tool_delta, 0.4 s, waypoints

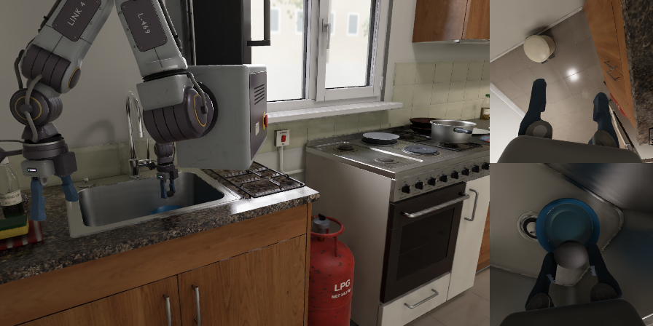R -315 482 1265, 1 100 0, 35 -1 94, 44. L -349 238 573, 0 100 0, 18 0 98, 72. Base. Camera 616, -1 28 96, 100 2 0

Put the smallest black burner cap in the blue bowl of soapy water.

R507489544500501500491 L500500500500500500500 B500500500
